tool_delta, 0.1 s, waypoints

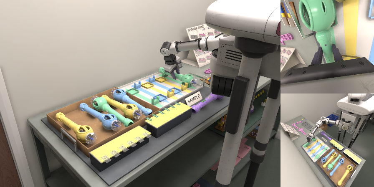R 227 610 1426, 34 88 33, -64 47 -60, 32. Base. Camera 663, 0 46 89, 100 0 0

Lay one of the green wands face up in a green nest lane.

R499501501531501500486 B500500500
